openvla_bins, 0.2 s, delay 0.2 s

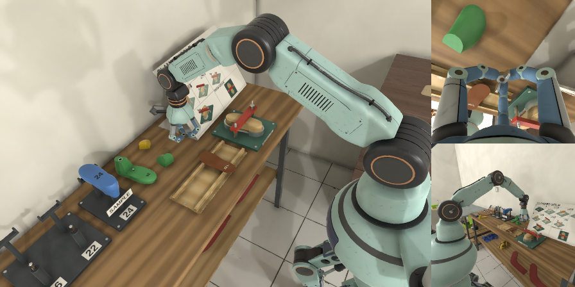R -112 -24 1121, 7 72 69, 57 -59 57, 13, tips 0 -16 132, 11 7 131, -12 7 132. Base. Camera 801, -7 -73 -68

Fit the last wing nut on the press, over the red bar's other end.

165 115 125 127 129 129 0 128 128 128 128 128 128 128 128 128 128 128 128
